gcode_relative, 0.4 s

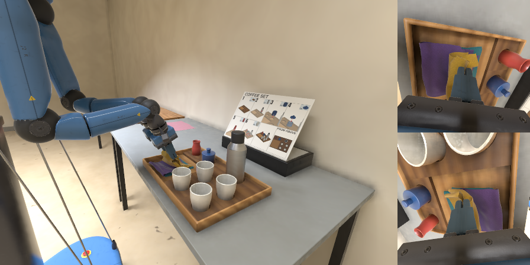R 478 -168 899, 40 0 -92, -92 -2 -39, 2. L 481 -66 901, 41 0 -91, 91 1 41, 2. Base. Camera 173 -849 1233, 51 81 -30, 85 -53 2

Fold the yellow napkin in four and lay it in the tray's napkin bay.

T1 G91 G1 X28.7 Y0.5 Z20.0 A0.0 B3.4 C0.0 S0.8
T2 G91 G1 X25.3 Y0.5 Z19.7 A-0.2 B3.7 C-0.1 S0.0
